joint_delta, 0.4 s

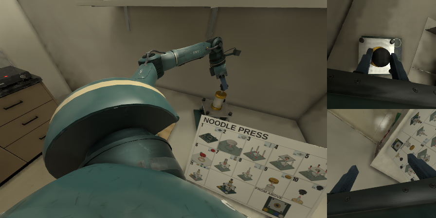R joints 132 27 -115 104 -55 79 -115, 406 -91 360, 0 0 -100, 0 100 0, 110. L joints 79 65 -68 66 -80 75 -39, 576 453 269, 39 -32 -86, -62 -79 1, 38. Torso joints 474. Base. Head 66 42. Camera 62 76 589, 30 69 -66, 92 -40 0

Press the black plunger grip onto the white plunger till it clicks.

R498496500494501501498500 L483499497494503484490462 B500500500
